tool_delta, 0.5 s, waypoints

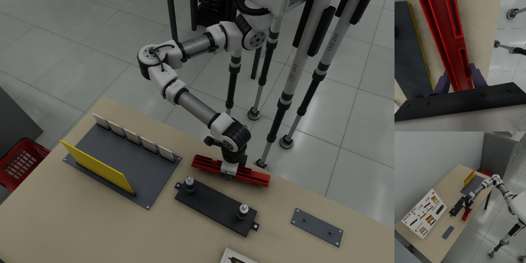R 85 845 379, 0 100 0, 30 0 95, 44. Base. Camera 869, -3 84 54, 100 3 0

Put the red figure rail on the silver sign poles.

R500500483500500500486 B500500500
